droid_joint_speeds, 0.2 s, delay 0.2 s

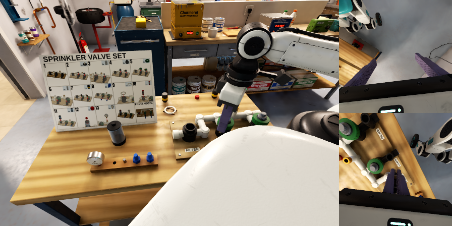R joints 88 118 -76 139 100 -97 15, 209 -431 126, 1 0 -100, -13 99 0, 8. L joints 2 123 19 95 126 -105 15, 345 440 338, 0 0 -100, 0 100 0, 128. Torso joints 369. Base. Head -50 42. Camera 123 -64 485, 48 -57 -67, -77 -64 0

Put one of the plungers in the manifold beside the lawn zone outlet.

[-0.04, 0.21, -0.11, -0.02, -0.10, 0.07, -0.15, 1.00, 0.01, 0.00, 0.00, 0.00, 0.00, 0.00, 0.00, 0.00, -0.001, 0.000, 0.000, 0.00, 0.00, 0.00]
